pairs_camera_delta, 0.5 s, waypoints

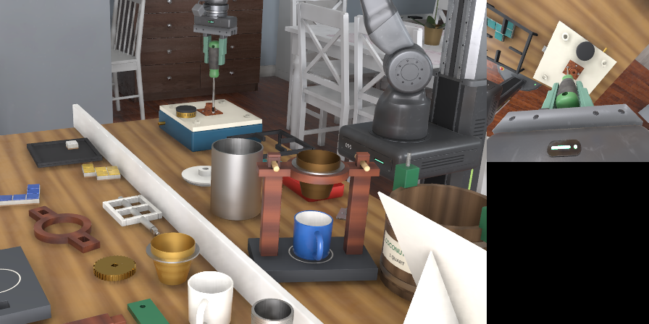R -80 -285 1908, -4 94 34, -90 -18 39, 33. Base. Camera 1403, 4 -94 -34

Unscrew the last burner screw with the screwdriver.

position x=+0 y=+3 z=+1 rotation rx=+1.2 ry=-28.7 rz=-10.6 grip=-10 | base forward=+0 left=+0 turn_left=+0.0
